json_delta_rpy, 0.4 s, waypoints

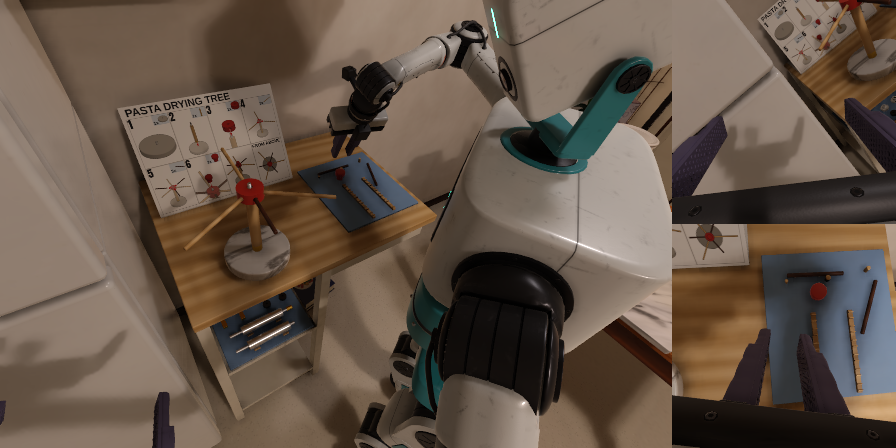R 452 -255 216, 34 -29 -89, -66 -75 -1, 30. L 382 461 317, 74 -58 -33, -67 -61 -43, 128. Base. Camera 143 439 716, 28 -64 -72, -88 -48 9

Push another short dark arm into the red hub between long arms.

{"right": {"position": {"x": -19.7, "y": -143.4, "z": -78.9}, "rotation": {"roll": -1.2, "pitch": -1.1, "yaw": -6.3}, "grip": 0.24}, "left": {"position": {"x": 0.1, "y": -0.2, "z": 0.0}, "rotation": {"roll": 0.1, "pitch": 0.0, "yaw": 0.0}}}
